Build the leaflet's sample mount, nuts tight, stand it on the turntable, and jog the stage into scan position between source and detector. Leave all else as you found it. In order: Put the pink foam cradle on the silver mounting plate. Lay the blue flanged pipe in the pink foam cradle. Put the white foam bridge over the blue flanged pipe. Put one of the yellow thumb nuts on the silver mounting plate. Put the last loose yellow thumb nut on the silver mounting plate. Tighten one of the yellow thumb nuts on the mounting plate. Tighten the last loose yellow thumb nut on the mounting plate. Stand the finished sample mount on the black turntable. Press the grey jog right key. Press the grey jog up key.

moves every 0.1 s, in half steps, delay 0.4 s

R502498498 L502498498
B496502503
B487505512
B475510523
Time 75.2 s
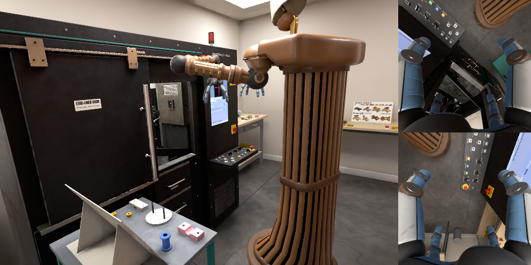C513 R615530747495600503477496597195t500390679i609500679m500609679r391500679e722472732 L527531669500600506574504433195t500610679i610500679m500390679r390500679e473472576

B464515533
B454519541
B447521548
B444522551
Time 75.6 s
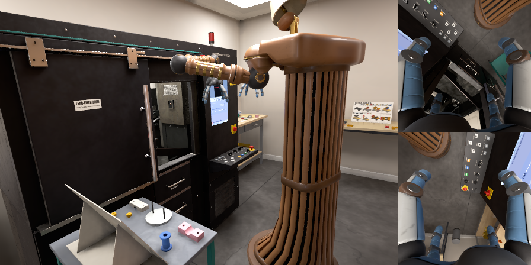C513 R610531742494600502473496596195t500390679i609500679m500609679r391500679e718472729 L525532660499600505577504436195t500610679i610500679m500390679r390500679e474472564

B444522551
B446521549
B451518545
B460515537
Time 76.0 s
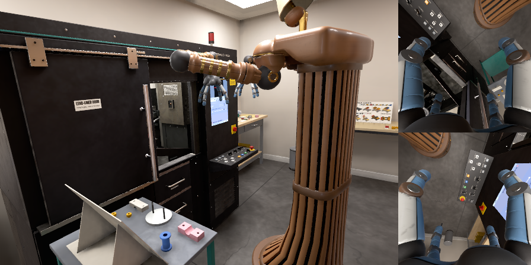C513 R590529704494600502458495591195t500390679i609500679m500609679r391500679e701472714 L519531610499600506586504449195t500610679i610500679m500390679r390500679e483472516

B470512528
B482508517
hold
hold
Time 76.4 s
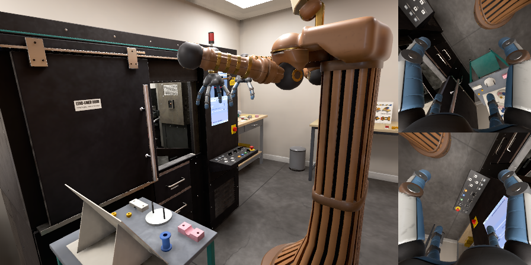C513 R580529678494600502448495585195t500390679i609500679m500609679r391500679e686472698 L521531577498600506591504459195t500610679i610500679m500390679r390500679e497472473

hold
hold
hold
hold
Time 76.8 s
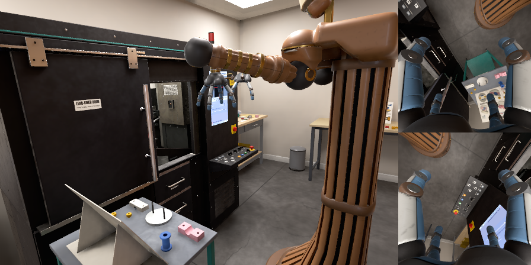C513 R578530672494600501446496584195t500390679i609500679m500609679r391500679e683472694 L521531569498600506592504462195t500610679i610500679m500390679r390500679e501472465

hold
hold
hold
hold
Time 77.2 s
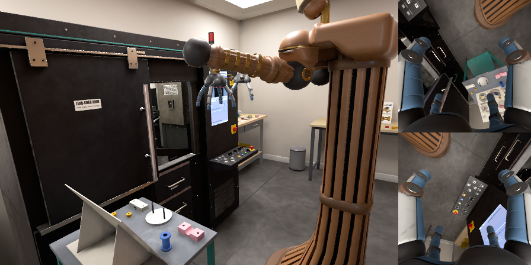C513 R578529672494600501446495584195t500390679i609500679m500609679r391500679e684472695 L522531569498600506592504462195t500610679i610500679m500390679r390500679e501472464

hold
L507500496
R505496495 L511502496502498498500
L514508499504494491500e500506498
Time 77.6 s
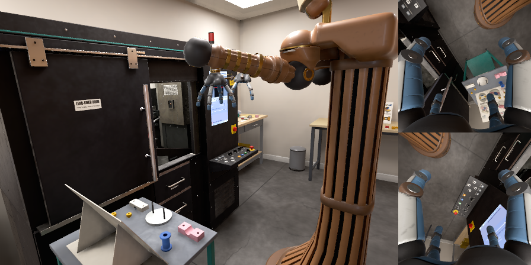C513 R578530673494600501446496584195t500390679i609500679m500609679r391500679e683472694 L521531570498600505592504462195t500610679i610500679m500390679r390500679e501472464

L517514502505492487500e501504496
L521516504505490485500e499512494
L528518506506488482500e498516492
L534522507507486478500e499516488
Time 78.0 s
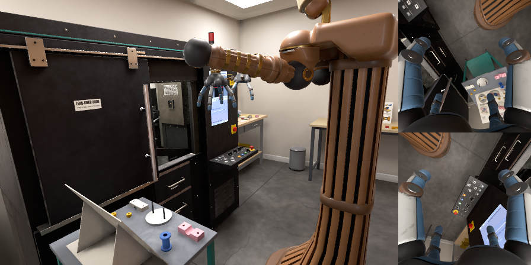C513 R578530672494600501446496584195t500390679i609500679m500609679r391500679e684472694 L523532570501600507593502464195t500610679i610500679m500390679r390500679e501472463

L539522508509482474500e501518484
L541520511510478471500e502520479
L544520513511474467500e504522479
L545518517510470463500e503524477
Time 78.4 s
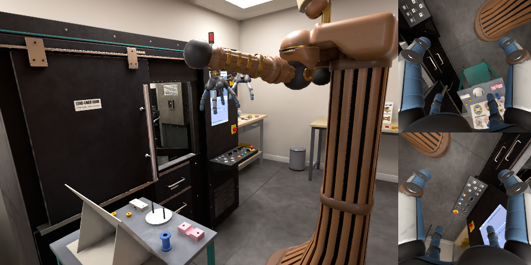C513 R578530673494600501446496584195t500390679i609500679m500609679r391500679e684472694 L529537572513598511596490473195t500610679i610500679m500390679r390500679e502474461

L543514519510468461500e503526477
L540508522511464457500e506530470
L536504525511458455500e508534470
L529500529508456453500e507532468
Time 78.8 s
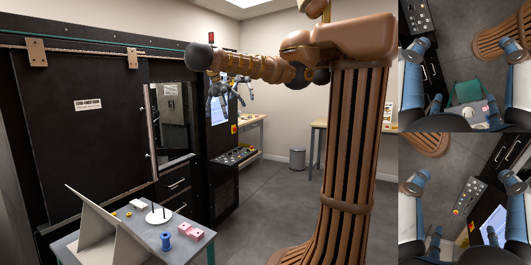C513 R578530672494600501446496584195t500390679i609500679m500609679r391500679e684472694 L540542576536590524593465493195t500610679i610500679m500390679r390500679e503478456

L521496532508452451500e509532465
L509492533507448447500e511534467
L497492533507446445500e513536464
L482494532505444446500e513538466
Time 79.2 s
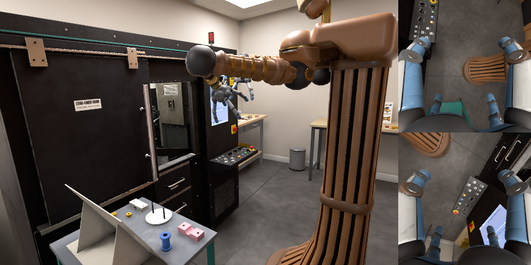C513 R578530672494600501446496584195t500390679i609500679m500609679r391500679e684472694 L547542582552575541578439514195t500610679i610500679m500390679r390500679e504482449

L467496528502442444500e515540466
L454500524502440444500e517542466
L441508519500438445500e519540463
L428518509498436443500e521538463
